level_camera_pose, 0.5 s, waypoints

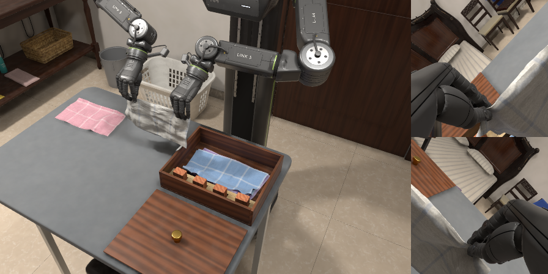R -223 651 919, -6 98 -16, -34 -17 -92, 0, tips 13 34 105, 18 41 105, 2 39 105, -11 38 102, -23 40 92. L -79 652 838, -10 98 -14, 61 18 78, 0, tips 13 -32 105, 18 -39 105, 3 -38 105, -10 -38 102, -23 -40 92. Base. Camera 848, 0 66 75, 100 0 0
R444663480494598484466483408000t500500500i500500500m500500500r500500500l500500500 L480663460490598486561518578000t500500500i500500500m500500500r500500500l500500500 B500500500

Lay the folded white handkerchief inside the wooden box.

R492659463494599484467483407000t505539476i496478488m503490494r500501500l500501500 L528660443490598486560518578000t506462477i496521488m501510494
